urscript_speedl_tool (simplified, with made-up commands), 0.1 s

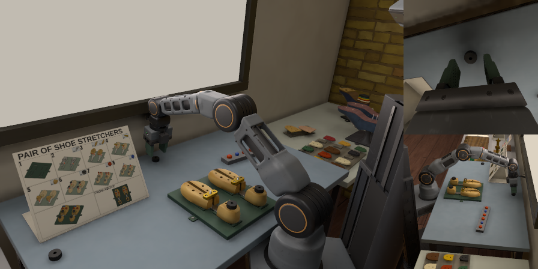R -146 552 1110, -11 99 13, 75 0 66, 50. Base. Camera 600, 2 40 92, 100 -5 0

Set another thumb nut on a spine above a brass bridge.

speedl(in_tool([-0.008, 0.000, 0.039, -0.04, 0.07, -0.09]), a=5)
rq_move(147)
set_base([0.000, 0.000, 0.00])
